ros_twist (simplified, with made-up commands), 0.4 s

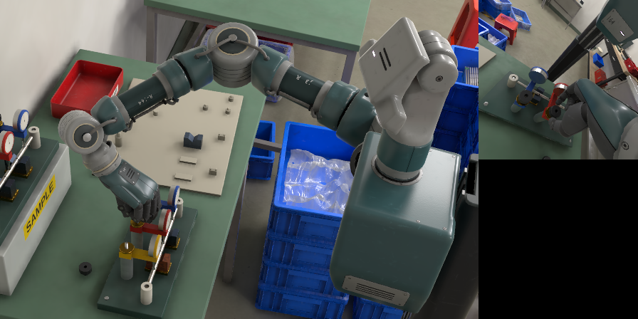R 501 -34 129, 0 -1 -100, -100 -4 0, 17, tips 15 24 124, 15 70 125, 6 43 73, -10 41 66, -22 39 59. Base. Camera 115 884 1183, 16 -73 -67, -95 -29 10

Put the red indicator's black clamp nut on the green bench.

twist: {linear: {x: 0.004, y: 0.000, z: 0.000}, angular: {x: 0.01, y: 0.00, z: -2.08}}
gripper: {position: 0.017}
thumb: {thumb_x: 0.000, thumb_y: 0.000, thumb_z: 0.000}
index: {index_x: 0.000, index_y: 0.000, index_z: 0.000}
middle: {middle_x: 0.000, middle_y: 0.000, middle_z: 0.000}
ring: {ring_x: 0.000, ring_y: 0.000, ring_z: 0.000}
little: {little_x: 0.000, little_y: 0.000, little_z: 0.000}
cmd_vel: {linear: {x: 0.000, y: 0.000}, angular: {z: 0.000}}
